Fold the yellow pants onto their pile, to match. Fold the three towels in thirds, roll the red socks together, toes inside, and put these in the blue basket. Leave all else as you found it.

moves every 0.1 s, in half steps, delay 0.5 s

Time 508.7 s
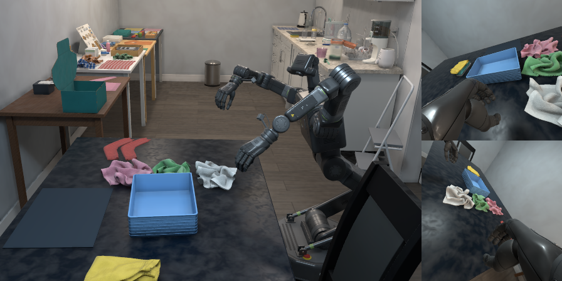C522 R523667788484598486438479425029t515525624i521569625m504569625r488570622l472571609e587649876 L537678634478596516584511553030t515475625i521430625m504430625r487430622l472428610e633592650

R476518458503486496500 L496514597493514491500e461548453
R476520458503486496500 L497516595495514491500e447542465
R476518458502486498500 L495516592495512493500e438526484
R478518458502486498500 L497514593495512493500e431512503
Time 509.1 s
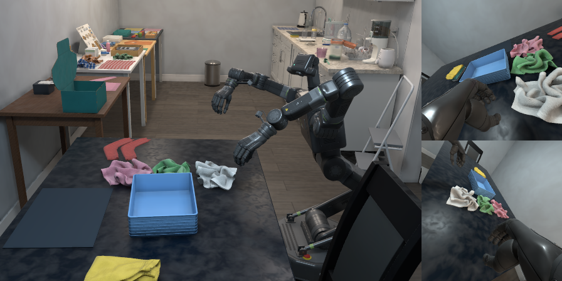C522 R519670780487598488444482419030t515525624i521569625m504569625r488570622l472571609e579649870 L537680649482598511588511546030t515475625i521430625m504430625r487430622l472428610e635595646

R478518460503486496500 L497514595493514491500e423510512
R476518460505486497500 L497514595493514491500e417514515
R476520458505486497500 L495516592493512491500e412520516
R478520458503486496500 L497516593495512493500e413522522
